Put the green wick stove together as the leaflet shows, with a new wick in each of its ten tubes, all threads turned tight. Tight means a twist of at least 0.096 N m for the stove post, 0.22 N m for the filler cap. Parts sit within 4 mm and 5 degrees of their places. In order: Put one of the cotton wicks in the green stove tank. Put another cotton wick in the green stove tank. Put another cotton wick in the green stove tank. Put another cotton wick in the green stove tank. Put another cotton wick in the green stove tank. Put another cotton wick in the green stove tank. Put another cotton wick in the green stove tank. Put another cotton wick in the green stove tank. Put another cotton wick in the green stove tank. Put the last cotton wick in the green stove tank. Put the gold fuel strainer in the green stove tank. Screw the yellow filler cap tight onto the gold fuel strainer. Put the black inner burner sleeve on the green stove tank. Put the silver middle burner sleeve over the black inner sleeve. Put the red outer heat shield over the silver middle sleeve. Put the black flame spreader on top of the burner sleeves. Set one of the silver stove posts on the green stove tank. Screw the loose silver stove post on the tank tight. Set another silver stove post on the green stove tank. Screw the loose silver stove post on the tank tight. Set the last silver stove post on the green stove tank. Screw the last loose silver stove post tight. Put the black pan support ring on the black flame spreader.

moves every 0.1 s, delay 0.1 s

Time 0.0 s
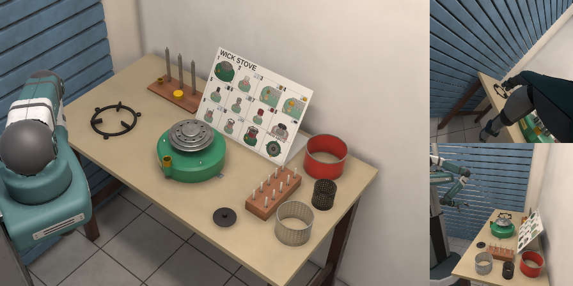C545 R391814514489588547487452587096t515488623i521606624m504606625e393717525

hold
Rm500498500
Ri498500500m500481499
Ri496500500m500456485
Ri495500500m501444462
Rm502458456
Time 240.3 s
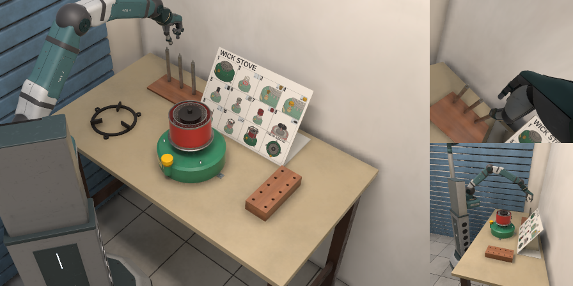C545 R472783680503600503560496580015t515525625i515568626m507543574e405704586

R498500501
R498500500
hold
hold
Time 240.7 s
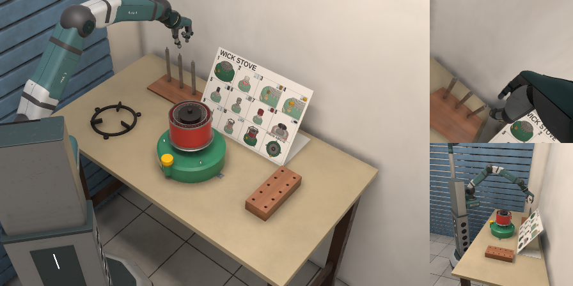C545 R475783677503600503562496578015t515525625i515568626m507543574e406704585

hold
hold
R502506501
R506513504
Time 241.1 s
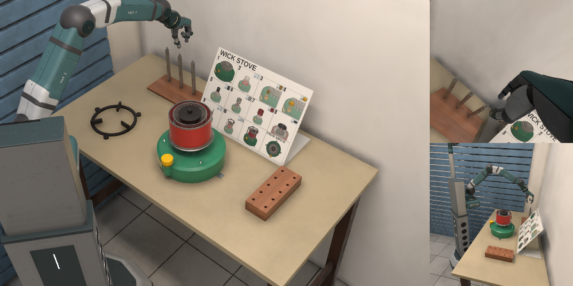C545 R475785678503600503562496578015t515525625i515568626m507543574e406705586

R510523507
R513529509500501500500
R514532509
R514530508500501500500
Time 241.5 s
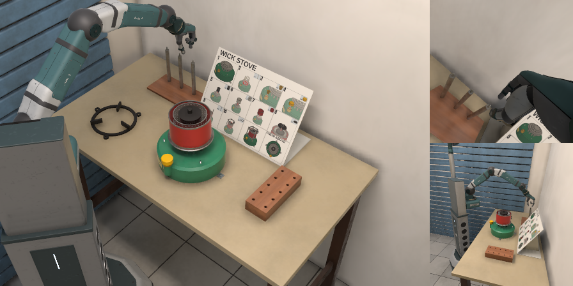C545 R481796681503600503563496578015t515525625i515568626m507543574e411712591

R511523506
R507515504
R503507502
hold
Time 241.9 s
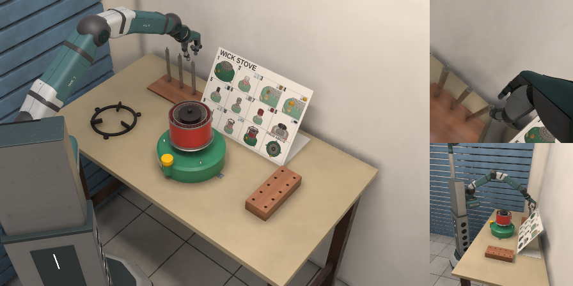C545 R483802683503600503563496577015t515525625i515568626m507543574e414718594

hold
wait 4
R501507500
R501513500
R501518499
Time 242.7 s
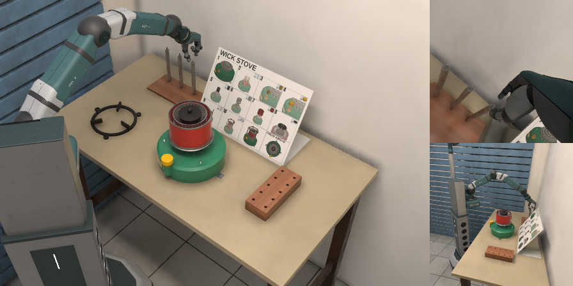C545 R484805683503600503563496577015t515525625i515568626m507543574e415719594

R500518499
R500515499
R500512500
R500507500
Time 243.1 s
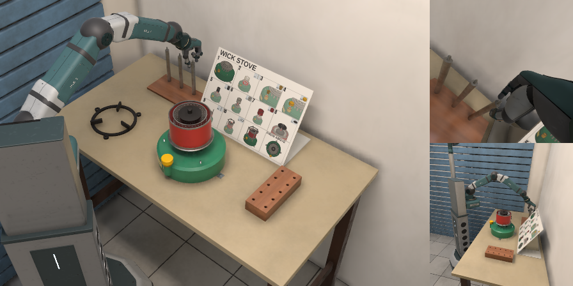C545 R484811683503600503563496577015t515525625i515568626m507543574e416721595

hold
R500500500
Rt500506500i500494500
hold
Ri501494500
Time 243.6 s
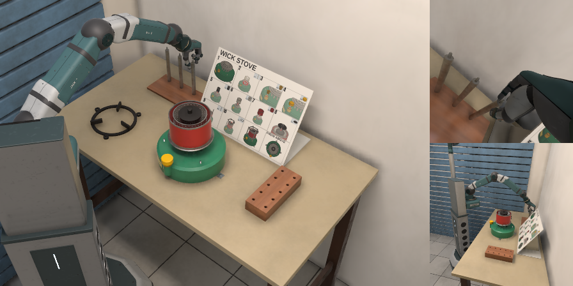C545 R484812683503600503563496577009t515529625i515564626m507543574e416722596

Rt500505500i501494500
Rt500505500i501494500
Rt500505500i501494500
Rt500504498i500495498
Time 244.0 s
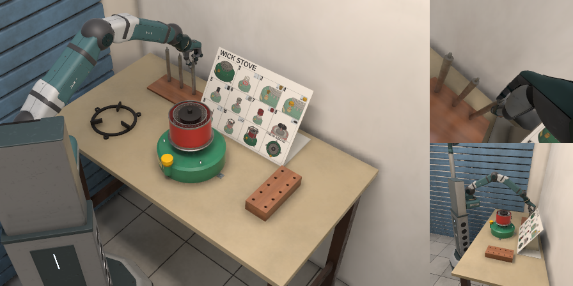C545 R484812683503600503563496577004t515532625i516560627m507543574e416722596

Rt501510496i502490496m500500497
Rt501516494i502485493
Rm500500497
R500497500i502485495m500500497
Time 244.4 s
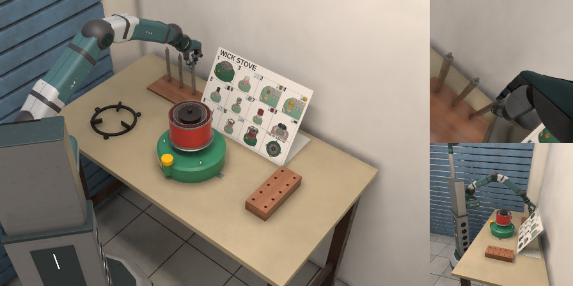C545 R484812683503600503563496577002t515533624i516558625m507543571e416722596

R500494500m500500497
R500490500m500500497
R500488500m500500497
R500481498500501501500
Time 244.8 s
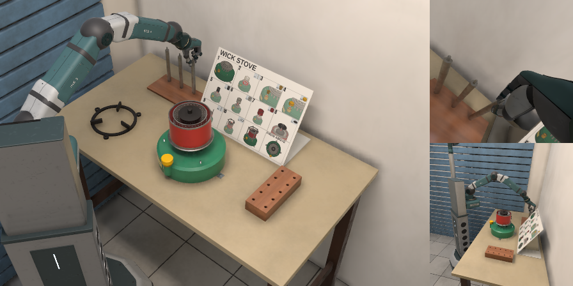C545 R484808683503600503563496577003t515533624i516558625m507544568e415720595

R501470495t502516495m500500497
R503461486500502500500
R506460472500503500500m500500497
R509465459500505500500
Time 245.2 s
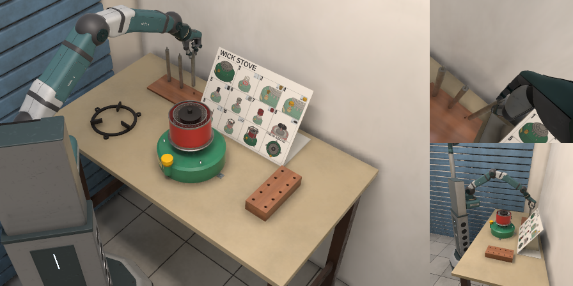C545 R485793675503600503566496575002t515533624i516559626m507544564e413712589

R511472451500507500500
R512478447499508500500m500501499
R513480445499508501500
R514480445499508500500
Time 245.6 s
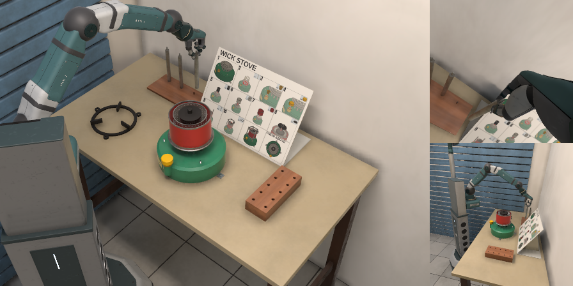C545 R490783653503600503574496567003t515533624i516559626m507545563e409700576

R514480444499508500500
R513480444499509500500
R513480444500509500500
R514481445500510500500
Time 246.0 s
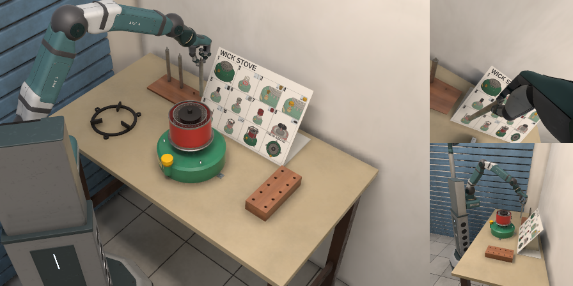C545 R494776634504600503581496558003t516533624i516559626m507545563e404693565

R514483445499510501500
R513493450499509501500
R510508460499507500500
R507525473499504500500
